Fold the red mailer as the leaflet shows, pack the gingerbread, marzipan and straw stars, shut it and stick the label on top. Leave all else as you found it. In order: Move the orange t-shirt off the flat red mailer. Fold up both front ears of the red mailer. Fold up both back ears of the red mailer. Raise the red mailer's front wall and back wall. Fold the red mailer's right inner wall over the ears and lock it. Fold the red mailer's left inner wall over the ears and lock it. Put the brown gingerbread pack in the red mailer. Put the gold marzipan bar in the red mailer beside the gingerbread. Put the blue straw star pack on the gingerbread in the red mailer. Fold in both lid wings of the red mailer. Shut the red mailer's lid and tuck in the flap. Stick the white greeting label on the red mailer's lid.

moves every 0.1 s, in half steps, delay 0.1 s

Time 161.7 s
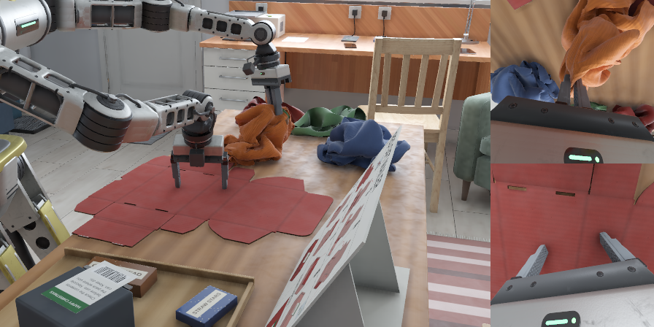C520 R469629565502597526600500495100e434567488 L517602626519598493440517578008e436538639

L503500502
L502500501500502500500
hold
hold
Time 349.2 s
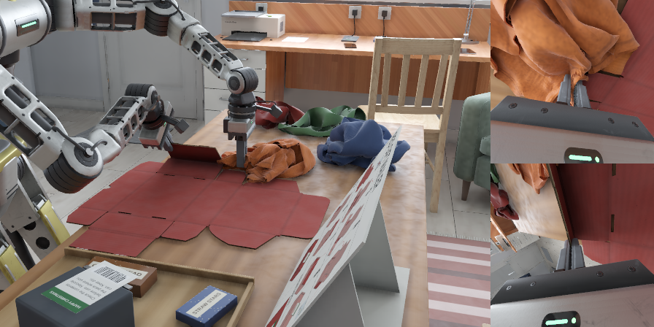C520 R447616598518575563479566428002e417590495 L493627594499600500481500402008e440538629

L515496503501492498500
R500500500500500500500 L496502499500502500500
L489504498499506502500
hold
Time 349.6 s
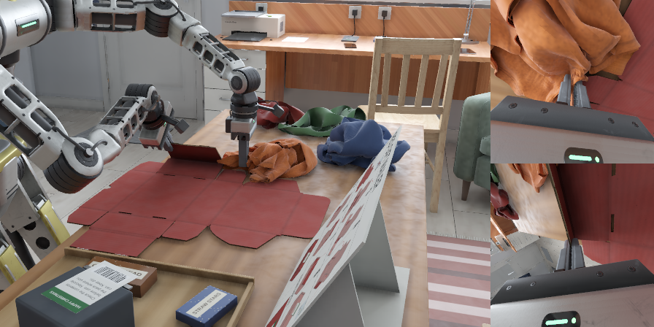C520 R447616598518575563479566428002e417590495 L493627594499600500482500402008e440538628

hold
hold
hold
R499504497509500497500
R497510493519500493500
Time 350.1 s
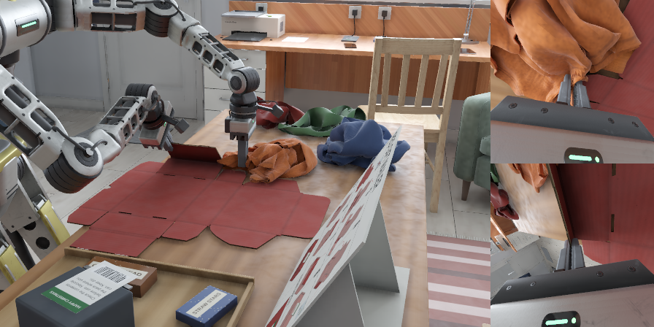C520 R447616598518575564479566428002e417590495 L493627594499600500482500402008e440538628

R497514491524500492500
R497514491523500494500
R498514492523502494500
R498514492522502493500
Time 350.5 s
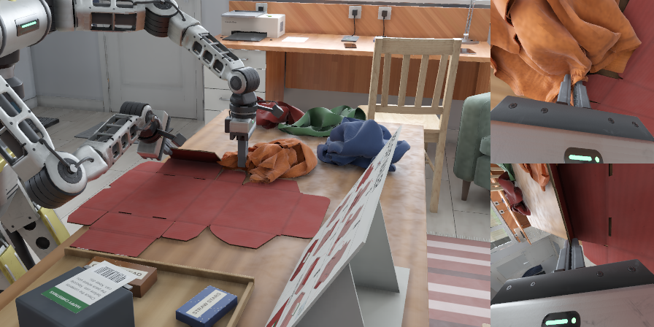C520 R446618596522561576483579441002e411594488 L493627594499600500482500402008e440538628

R498514492522500493500
R498516492520500494510
R497516493509502497507
R496512495494502501500
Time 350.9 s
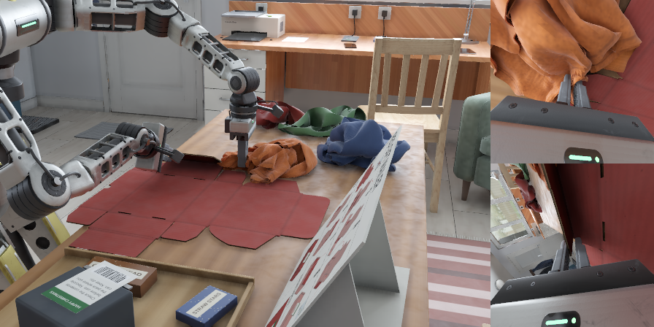C520 R446621595525547585486588455013e405597482 L493627594499600500482500402008e440538628

R497508498480502506500
R498508496470500509508
R496510495466500511500
R497512493463500512512 L500500500
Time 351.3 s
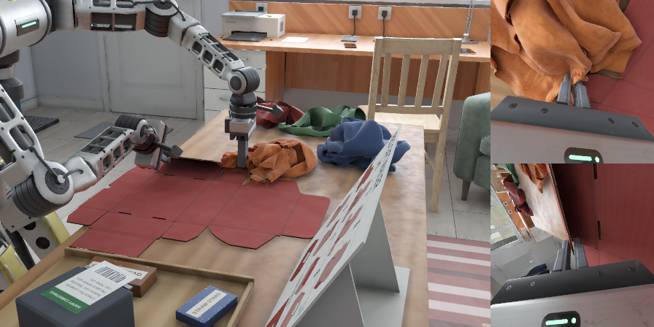C520 R446622594523560576483580442018e406597484 L493627594499600500482500402008e440538628

R497510493462500511500e541476536
R498508492462500511504
R498508492463500512500
R498508492463500512500
